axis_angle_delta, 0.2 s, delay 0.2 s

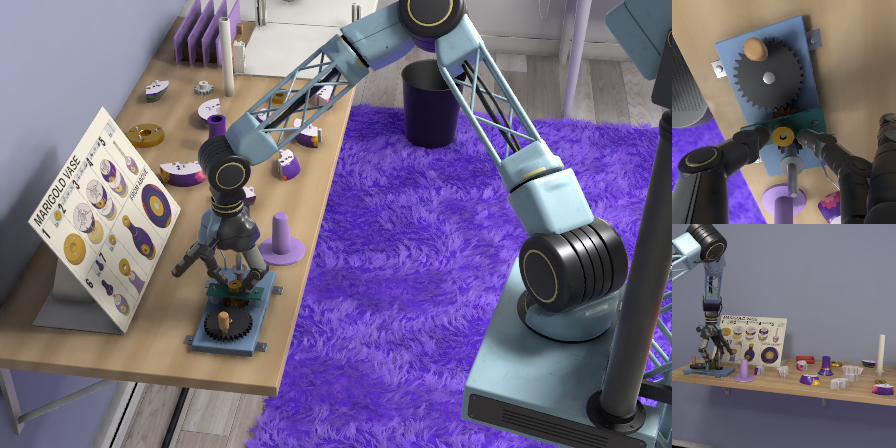R 701 0 79, -1 0 -100, 100 -9 -1, 32, tips 0 -29 176, 30 114 166, 0 26 178, -30 119 162. Base. Camera -52 1368 1388, 29 -74 -60, -93 -36 0

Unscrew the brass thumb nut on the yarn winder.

position: -0.1 0.0 0.0; rotation: 0.00 0.00 -1.00 22.4; gripper: 1.0; thumb: 0.0 0.5 0.0; index: 0.0 1.1 -0.9; middle: 0.0 -0.7 0.0; ring: 0.0 0.6 -0.6
